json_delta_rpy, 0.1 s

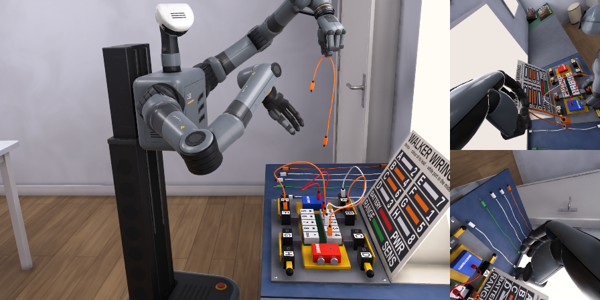R 464 -41 269, 63 -15 -76, 3 99 -17, 30, tips 17 23 123, 26 70 124, 6 70 125, -15 70 121. L 567 78 485, 1 0 -100, -53 85 0, 0, tips 17 -39 108, 24 -50 110, 6 -45 63, -14 -42 56. Base. Camera 609 -1358 623, -26 92 -30, 97 26 -5

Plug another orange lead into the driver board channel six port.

{"right": {"position": {"x": 9.1, "y": 5.6, "z": -1.3}, "rotation": {"roll": -0.1, "pitch": -0.2, "yaw": 0.3}, "grip": 0.31}, "left": {"position": {"x": -5.8, "y": -15.6, "z": 0.0}}}
